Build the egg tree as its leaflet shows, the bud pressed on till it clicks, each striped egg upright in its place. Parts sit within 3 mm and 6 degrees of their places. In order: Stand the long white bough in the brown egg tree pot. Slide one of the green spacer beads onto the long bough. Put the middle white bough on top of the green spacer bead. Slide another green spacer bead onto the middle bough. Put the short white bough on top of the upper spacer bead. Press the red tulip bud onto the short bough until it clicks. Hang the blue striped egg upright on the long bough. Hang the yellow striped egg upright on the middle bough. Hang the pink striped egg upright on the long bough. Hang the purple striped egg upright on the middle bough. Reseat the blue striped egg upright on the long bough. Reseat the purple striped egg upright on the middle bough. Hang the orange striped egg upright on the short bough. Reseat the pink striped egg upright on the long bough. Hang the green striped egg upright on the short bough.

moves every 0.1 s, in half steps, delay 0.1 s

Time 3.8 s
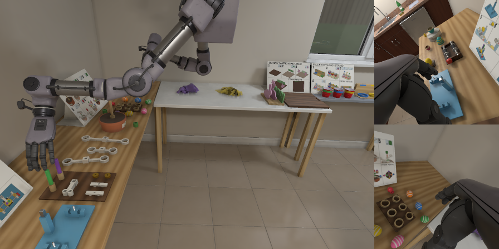C529 R437594613489599505462491592096t515488623i526605624m505606625r484606622l460602603e527579582 L379618405493600503484496599096t515512623i526395624m505394625r484394622l460398603e461557430

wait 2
L499500497497500501500
L496500494494502504500
L493502492490502506500
L493502487484502510500
L489500486480504512500
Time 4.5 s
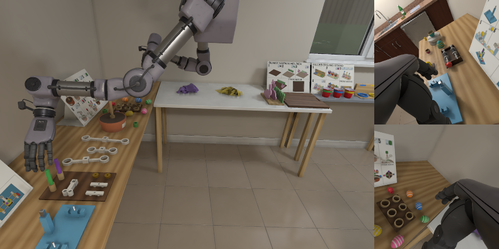C529 R437594613489599505462491592096t515488623i526605624m505606625r484606622l460602603e527579582 L378618403490599498485501599096t515512623i526395624m505394625r484394622l460398603e461558431

L488496483477506515500
L485492481473508518500
L482488482470510519500
L480484486467512521500
L479478489463514524500
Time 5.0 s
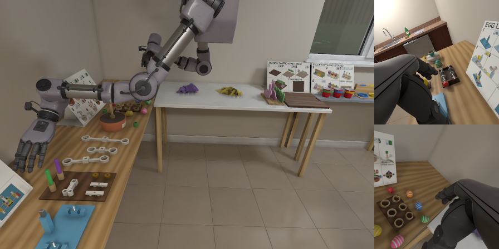C529 R437594613489599505462491592096t515488623i526605624m505606625r484606622l460602603e527579582 L373616397474594476490522597096t515512623i526395624m505394625r484394622l460398603e465562434

L478472495462518526500
L476464503461522528500
L477456511460524529500
L478450520459528533500
L477446531461534536500
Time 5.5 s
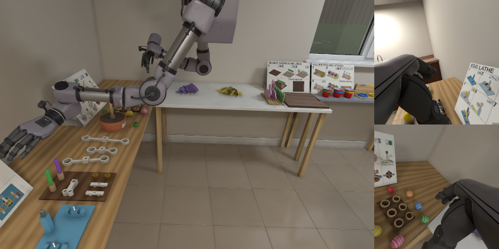C529 R437594613489599505462491592096t515488623i526605624m505606625r484606622l460602603e527579582 L366605397447571454499553585096t515512623i526395624m505394625r484394622l460398603e472568440

L477440545466542541500
L480438557473548545500
L484442572484556546500
L493454584494564538500
L504470589502568528500
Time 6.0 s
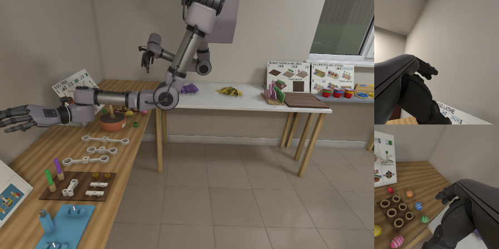C529 R437594613489599505462491592096t515488623i526605624m505606625r484606622l460602603e527579582 L359588413410534473507573568096t515512623i526395624m505394625r484394622l460398603e483575445

L515488590507568517500
L524504590512566504500
L534520587517562488500
L546536582519556476500e554512505
L555546568520548465500
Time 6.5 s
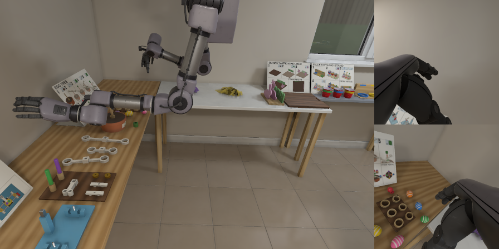C529 R437594613489599505462491592096t515488623i526605624m505606625r484606622l460602603e527579582 L364589439410530531543567561096t515512623i526395624m505394625r484394622l460398603e496579447

L561556556521536454500
L568560534520524447500
L572566516519510445500
L576566500518498442500
L581564487514484442500
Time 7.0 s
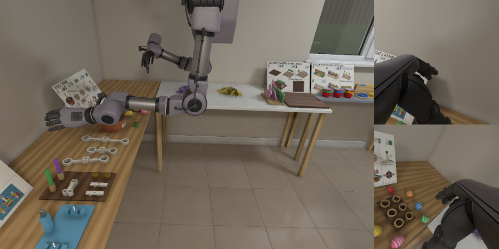C529 R436594613489599505462491592096t515488623i526605624m505606625r484606622l460602603e527579582 L381604450436553556576532556096t515512623i526395624m505394625r484394622l460398603e510581449

L582556470510474445500
L582546458507464450500
L581534447505456455500
L581524442501450462500
L581514438497446470500
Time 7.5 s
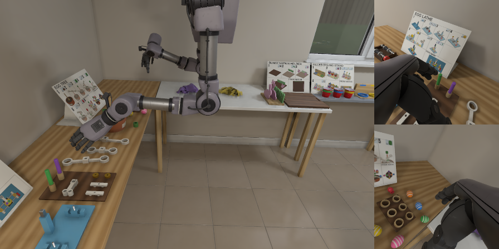C529 R437594613489599505462491592096t515488623i526605624m505606625r484606622l460602603e527579582 L406619440453575547560488579096t515512623i526395624m505394625r484394622l460398603e523581450

L579504437495444475500
L576494438492444480500
L573486440489444486500
L567482447488448492500
L563478451487452495500
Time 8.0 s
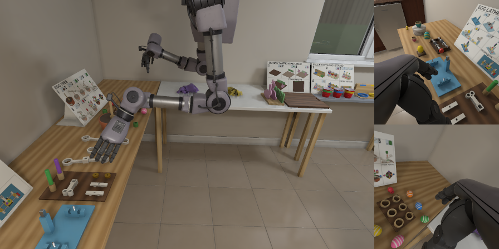C529 R437594613489599505462491592096t515488623i526605624m505606625r484606622l460602603e527579582 L427618422452586517510486599096t515512623i526395624m505394625r484394622l460398603e533579451

L557474457487458500500
L548474466488462501500
L544476471488466501500
L534480477489474504500
L526484484492482503500
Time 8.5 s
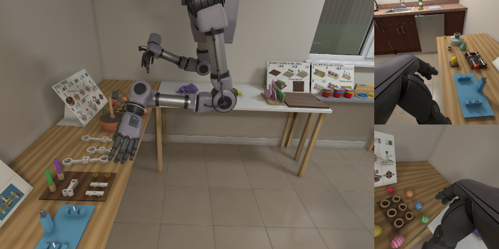C529 R436594613489599505462491592096t515488623i526605624m505606625r484606622l460602603e527579582 L441612411450586489474497597096t515512623i526395624m505394625r484394622l460398603e538578452

L519488489495488502500
L510494494497492501500
hold
hold
hold
hold
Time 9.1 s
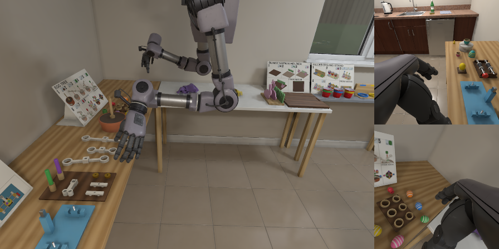C529 R437594613489599505462491592096t515488623i526605624m505606625r484606622l460602603e527579582 L444609408450585482466500594096t515512623i526395624m505394625r484394622l460398603e540578452

R500504500 L500504500
R500514500e500514500 L500514500e501514503
R500528500e500530500 L500528500e499530502
R500540500e500542500 L500540500e499542502
R500548500e503542499 L500548500e502542501
R500554500e505544498 L500554500e502542501
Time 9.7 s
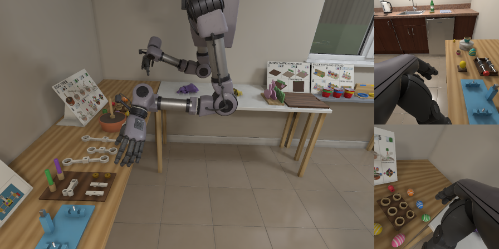C529 R436599613488599505462491592096t515488623i526605624m505606625r484606622l460602603e528584581 L444615409450585482466500594096t515512623i526395624m505394625r484394622l460398603e540583452

R500546500e503542499 L500546500e502540501
R500542500e500542500 L500542500e499542502
R500540500e500542500 L500540500e499542502
R500542500e500542500 L500542500e499542502
R500540500e500542500 L500540500e499542502
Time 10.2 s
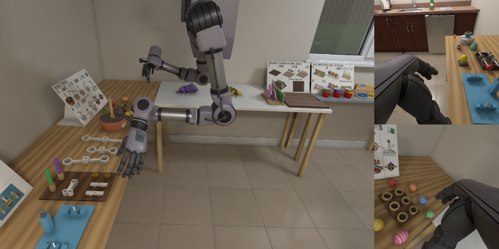C529 R436612613489599505462491592096t515488623i526605624m505606625r484606622l460602603e528596581 L444628409450585482466500594096t515512623i526395624m505394625r484394622l460398603e540594452

R500540500e500542500 L500542500e500542500
R500542500e500544500 L500544500e500544500
R500542500e500542500 L500542500e500542500
R500540500e499542502 L500540500e500542500
R500536500e497542501 L500534500e499542502
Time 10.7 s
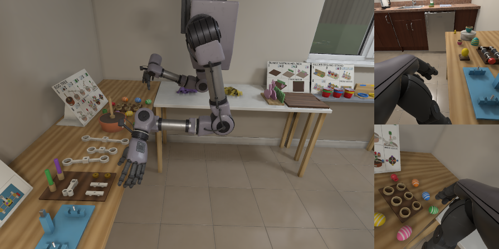C529 R437623613489599505462491592096t515488623i526605624m505606625r484606622l460602603e528607581 L444639409450585482466500594096t515512623i526395624m505394625r484394622l460398603e540605452

R500526500e494540504 L500526500e499540502
R500512500e496522503 L500512500e499522502
hold
hold
hold
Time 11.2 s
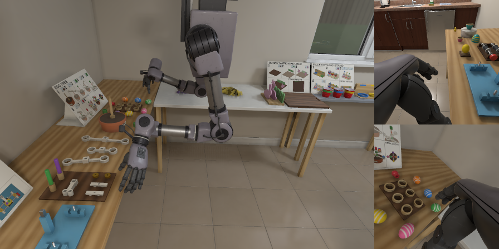C529 R436629613488599505462491592096t515488623i526605624m505606625r484606622l460602603e527614582 L444644409450585482466500594096t515512623i526395624m505394625r484394622l460398603e540613453

hold
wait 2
Lr501516501l501505502
Lr504544492l506528506
Lr505561465l512557490
Lr503546448l511557461
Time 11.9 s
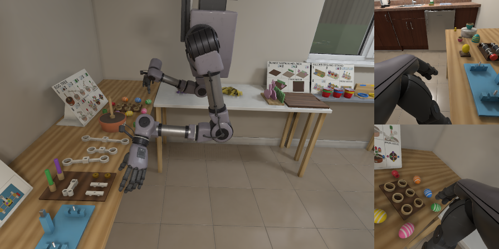C529 R437629613489599505462491592096t515488623i526605624m505606625r484606622l460602603e527614582 L444645409450585482466500594096t515512623i526395624m505394625r486415622l462408607e540613453

Ll506531454
Ll501507471
Lr500501493l499499489
Lr500500495l500500495
B500496497
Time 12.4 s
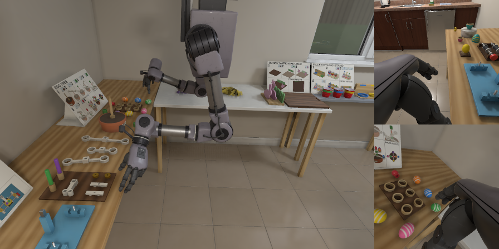C529 R437629613489599505462491592096t515488623i526605624m505606625r484606622l460602603e527614582 L444645409450585482466500594096t515512623i526395624m505394625r489461569l473463563e540613453

Lr500499499 B501487491
B501475483
L499502506500500500500 B502464476
B502455470
B502447464
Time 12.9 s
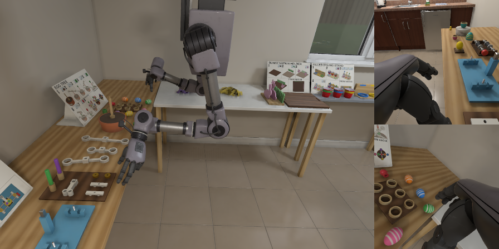C529 R441629626489599505466491594096t515488623i526605624m505606625r484606622l460602603e530614591 L439644421449585485470500596096t515512623i526395624m505394625r489460566l473463559e537613461

B501441460
B501435456
B501432454
B502432454
B502434456
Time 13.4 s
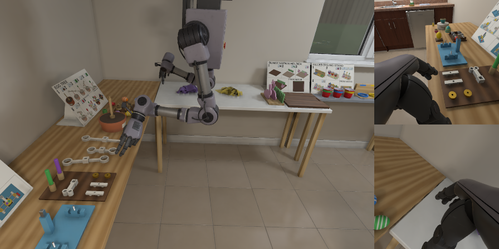C529 R458629665489599507479491597096t515488623i526605624m505606625r484606622l460602603e543614621 L429645463448585491483500599096t515512623i526395624m505394625r489460566l473463559e530613493

B501437457
B501443461
B501448464
B502456470
B502466477
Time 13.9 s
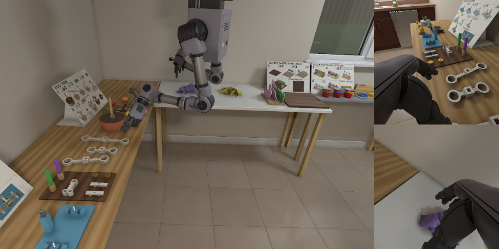C529 R486629710491599508496491600096t515488623i526605624m505606625r484606622l460602603e561614650 L423645516447585500500500600096t515512623i526395624m505394625r489460566l473463559e528613524

B501477485
B500488492
hold
hold
hold
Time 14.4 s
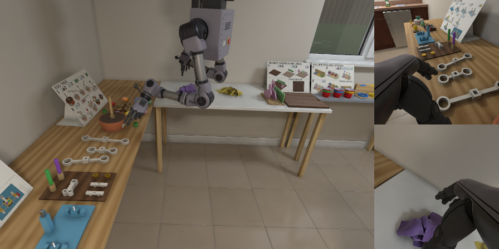C529 R496629723491599509501491600096t515488623i526605624m505606625r484606622l460602603e568614659 L424645532447585503505500600096t515512623i526395624m505394625r489460566l473463559e528613535

hold
L499502502
L488508496t500497501i500503501m500504500
L477518493t500493501i499507501m500507500
L462530490500502500500t500490501i499510501m500510500
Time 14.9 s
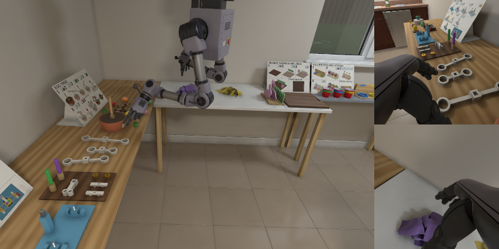C529 R496629722491599509501491600096t515488623i526605624m505606625r484606622l460602603e567614658 L422645531447585503505500600096t515512623i526395625m505395625r489460566l473463559e527613534

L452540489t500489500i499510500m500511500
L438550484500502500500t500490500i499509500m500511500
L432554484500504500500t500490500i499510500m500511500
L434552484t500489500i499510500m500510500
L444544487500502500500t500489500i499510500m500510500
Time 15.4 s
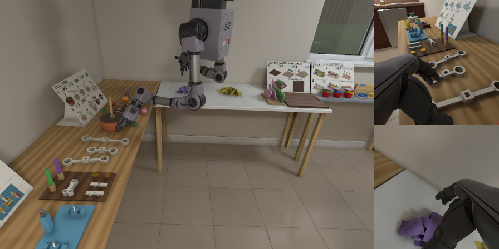C529 R496629723491599509501491600096t515488623i526605624m505606625r484606622l460602603e567614658 L409657528447585504508500600069t515496624i524412626m505412625r489460566l473463559e515614530

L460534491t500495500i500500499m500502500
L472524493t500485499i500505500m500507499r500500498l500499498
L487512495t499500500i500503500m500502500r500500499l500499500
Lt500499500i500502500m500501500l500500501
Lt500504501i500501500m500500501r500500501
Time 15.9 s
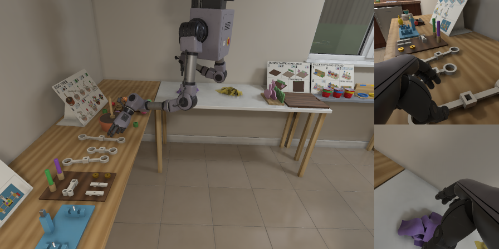C529 R496629722491599509501491600096t515488623i526605624m505606625r484606622l460602603e567614658 L398665525447585505508500600043t515480624i523421626m505422625r489460565l473462558e505615530

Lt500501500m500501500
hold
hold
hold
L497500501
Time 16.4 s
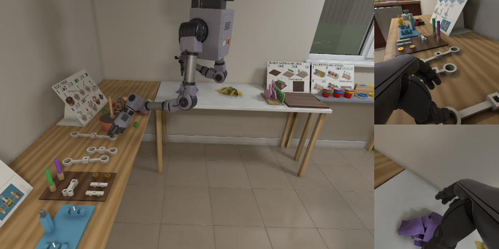C529 R496629722491599509501491600096t515488623i526605624m505606625r484606622l460602603e567614658 L399665525447585505508500600047t515484624i523422626m505423625r489460566l473463560e505615530

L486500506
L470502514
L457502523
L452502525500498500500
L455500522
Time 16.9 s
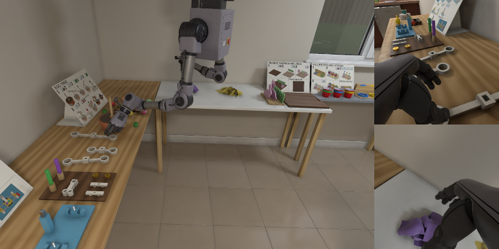C529 R496629723491599509501491600096t515488623i526605624m505606625r484606622l460602603e567614658 L392665529447585505508500600047t515484624i523422626m505423625r489460566l473463560e499615534

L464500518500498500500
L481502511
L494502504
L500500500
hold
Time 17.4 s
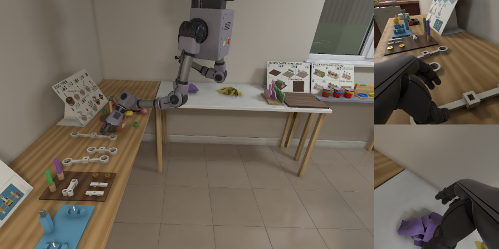C529 R496629722491599509501491600096t515488623i526605624m505606625r484606622l460602603e567614658 L386666532447585504507500600047t515484624i523422626m505423625r489460566l473463560e492615539

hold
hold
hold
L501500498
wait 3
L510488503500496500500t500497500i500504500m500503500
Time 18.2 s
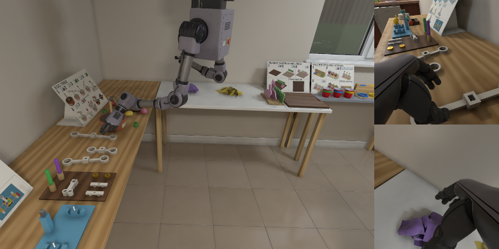C529 R496629723491599509501491600096t515488623i526605624m505606625r484606622l460602603e567614658 L386665532447585504507500600047t515484624i523422626m505423625r489460566l473463560e492615538

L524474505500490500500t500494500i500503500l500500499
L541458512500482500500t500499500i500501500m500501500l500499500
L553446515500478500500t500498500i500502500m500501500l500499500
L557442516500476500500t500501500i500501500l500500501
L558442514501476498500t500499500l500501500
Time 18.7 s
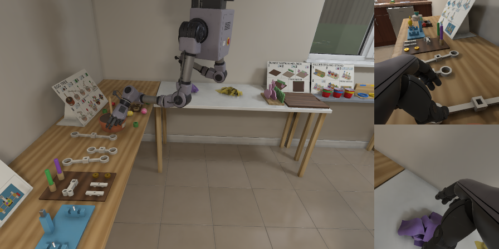C529 R496629723491599509501491600096t515488623i526605624m505606625r484606622l460602603e567614658 L395655534447585497494500600040t515481624i523426626m505425625r489460566l473462559e497616541

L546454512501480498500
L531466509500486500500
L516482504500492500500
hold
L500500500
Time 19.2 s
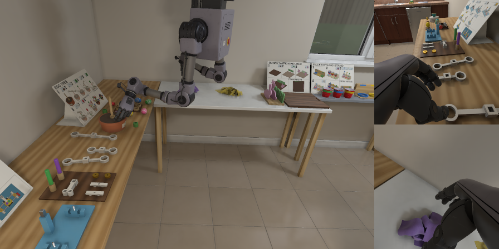C529 R496629723491599509501491600096t515488623i526605624m505606625r484606622l460602603e567614658 L404646536448585491481499598039t515480624i523426625m505426625r489460566l473463559e502616546

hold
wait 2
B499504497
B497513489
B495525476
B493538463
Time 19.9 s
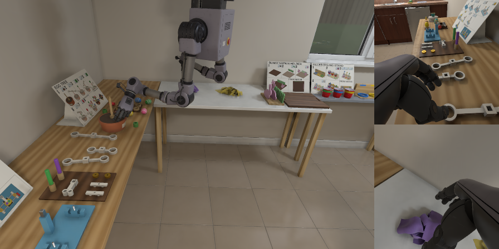C529 R498629721491599509503491600096t515488623i526605624m505606625r484606622l460602603e568614656 L403646536448585492482499598039t515480624i523426626m505426625r489460566l473463559e501616544

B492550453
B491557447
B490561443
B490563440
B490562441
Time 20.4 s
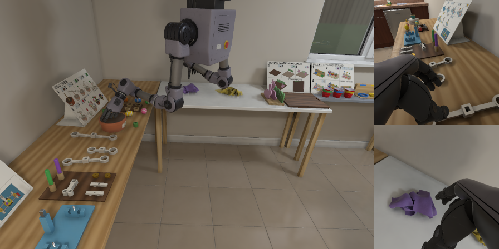C529 R514629698493599510521491597096t515488623i526605624m505606625r484606622l460602603e571614625 L386646534448585501501499600039t515480624i523426625m505426625r489460566l473463559e486616526

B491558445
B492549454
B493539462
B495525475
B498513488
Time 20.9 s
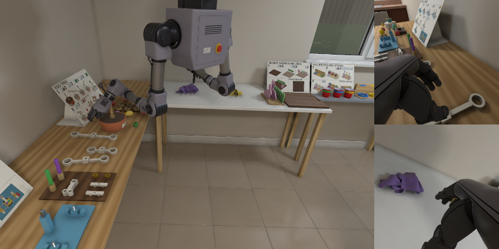C529 R525629674495599511538491592096t515488623i526605624m505606625r484606622l460602603e568614590 L370646535449585510518499598039t515480624i523426626m505426625r489460566l473463559e466616510

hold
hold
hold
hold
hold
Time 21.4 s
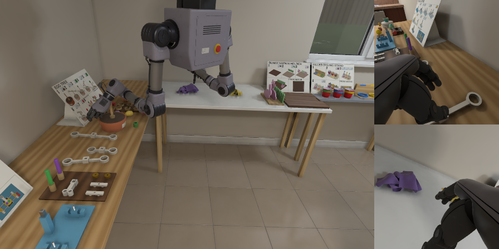C529 R525629673495599512539491592096t515488623i526605624m505606625r484606622l460602603e567614587 L369646536449585511520499598039t515480624i523426625m505426625r489460566l473463559e463616508

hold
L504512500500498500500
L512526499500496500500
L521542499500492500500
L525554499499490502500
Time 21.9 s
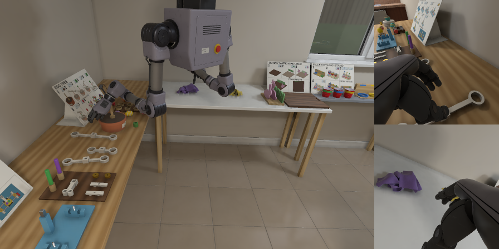C529 R525629673495599512539491592096t515488623i526605624m505606625r484606622l460602603e567614586 L370650536448585510517499598039t515480624i523426626m505426625r489460566l473463559e464616508

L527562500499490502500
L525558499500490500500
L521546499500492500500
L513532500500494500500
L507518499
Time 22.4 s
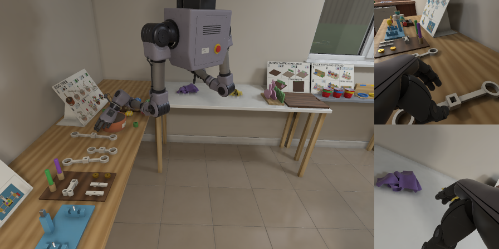C529 R525629673495599512539491592096t515488623i526605624m505606625r484606622l460602603e567614586 L377664535447585505509500600039t515480624i523426626m505426625r489460566l473463559e468616510

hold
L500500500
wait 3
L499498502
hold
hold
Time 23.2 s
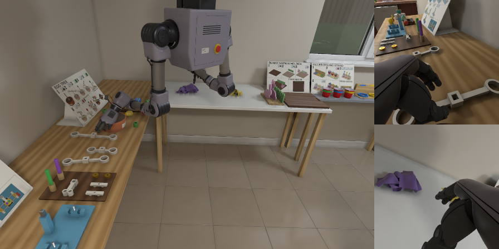C529 R525629673495599512539491592096t515488623i526605624m505606625r484606622l460602603e567614586 L377665536447585505508500600039t515480624i523426625m505426625r489460566l473463559e469616511

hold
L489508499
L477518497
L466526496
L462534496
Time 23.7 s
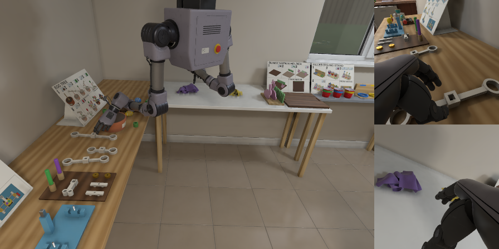C529 R525629673495599512539491592096t515488623i526605624m505606625r484606622l460602603e567614586 L374668535447585504508500600039t515480624i523426625m505426625r489460566l473463559e466616511

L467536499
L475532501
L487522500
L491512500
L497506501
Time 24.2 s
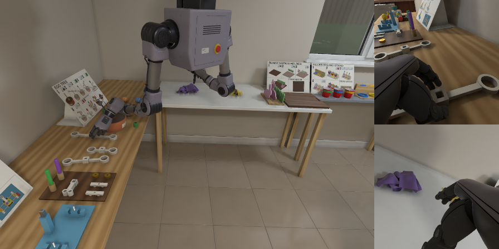C529 R525629673495599512539491592096t515488623i526605624m505606625r484606622l460602603e567614586 L367675535447585505508500600039t515480624i523426626m505426625r489460566l473463559e458616513

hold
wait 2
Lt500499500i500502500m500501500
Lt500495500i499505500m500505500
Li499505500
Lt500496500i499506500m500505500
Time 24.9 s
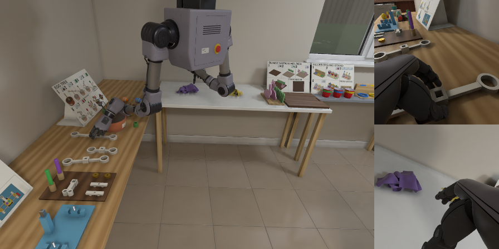C529 R525629673495599512539491592096t515488623i526605624m505606625r484606622l460602603e567614586 L367676535447585505508500600036t515479624i523428626m505427625r489460566l473463559e458616513

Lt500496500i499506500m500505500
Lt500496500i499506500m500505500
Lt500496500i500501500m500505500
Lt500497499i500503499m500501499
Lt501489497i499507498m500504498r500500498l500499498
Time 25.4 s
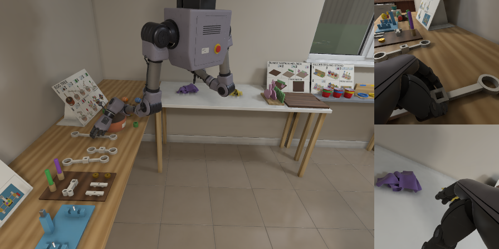C529 R525629673495599512539491592096t515488623i526605624m505606625r484606622l460602603e567614586 L367676535447585505508500600025t515474625i522435626m505434625r489460566l473463559e458616513

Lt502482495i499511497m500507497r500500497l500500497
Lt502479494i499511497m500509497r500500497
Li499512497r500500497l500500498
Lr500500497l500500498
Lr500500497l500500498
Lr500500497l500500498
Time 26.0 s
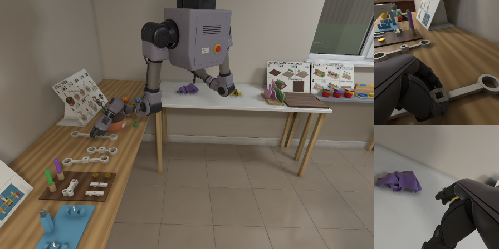C529 R525629673495599512539491592096t515488623i526605624m505606625r484606622l460602603e567614586 L367676535447585505508500600023t515473624i522436626m505435625r489460561l473463555e458616513

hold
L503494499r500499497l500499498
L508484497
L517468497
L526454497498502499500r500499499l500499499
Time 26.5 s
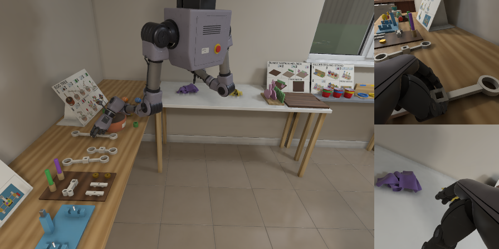C529 R525629673495599512539491592096t515488623i526605624m505606625r484606622l460602603e567614586 L368674535447585505508500600023t514473624i522436626m505435625r488459557l473462553e459616513

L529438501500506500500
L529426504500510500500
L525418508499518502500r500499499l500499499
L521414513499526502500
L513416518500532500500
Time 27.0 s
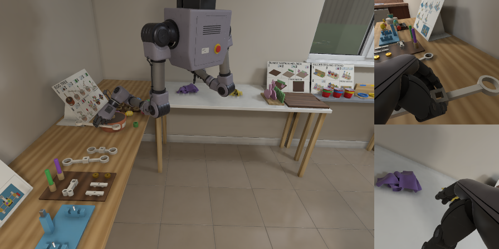C529 R525629673495599511539491592096t515488623i526605624m505606625r484606622l460602603e567614586 L375657536448585509516500599023t514473624i522436626m505435625r488458556l472461552e469616509

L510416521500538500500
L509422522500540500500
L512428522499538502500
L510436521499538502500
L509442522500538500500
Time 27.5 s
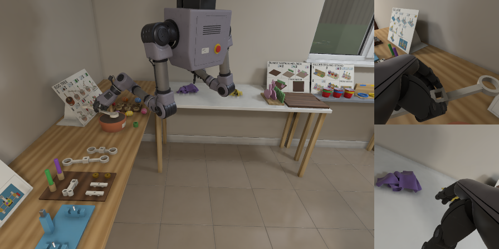C529 R525629673495599512539491592096t515488623i526605624m505606625r484606622l460602603e567614586 L379634542454585526551500586023t514473624i522436626m505435625r488457555l472460551e477616507

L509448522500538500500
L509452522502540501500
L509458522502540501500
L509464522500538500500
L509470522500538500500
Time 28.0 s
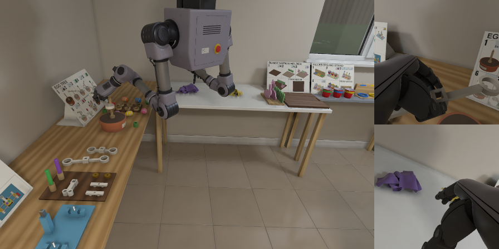C529 R525629673495599511539491592096t515488623i526605624m505606625r484606622l460602603e567614586 L381621549467585541578500563023t514473624i522436626m505435625r488457555l472460551e480616505

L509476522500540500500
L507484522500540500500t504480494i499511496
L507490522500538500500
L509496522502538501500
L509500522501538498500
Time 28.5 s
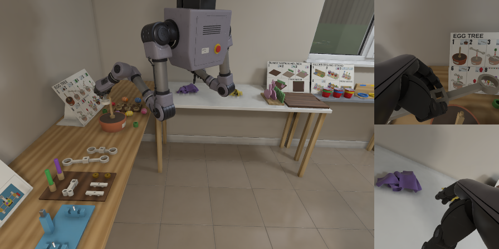C529 R525629673495599511539491592096t515488623i526605624m505606625r484606622l460602603e567614586 L384617555481585549594500535023t515473624i522436626m505435625r488457555l472460551e476616499

L507506522501536498500
L505508521500534500500
L507510517502528501500
L505508512503518499500
L503504504501508498500
